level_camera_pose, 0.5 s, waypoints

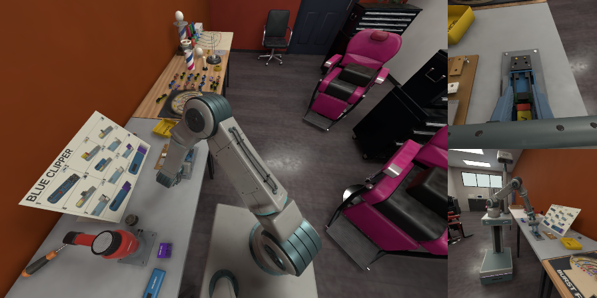R -206 691 432, 8 64 77, 99 1 -11, 27. Base. Camera 729, 0 81 59, 100 0 0
R448673358508564577599501489027 B500500500

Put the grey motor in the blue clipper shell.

R456665362
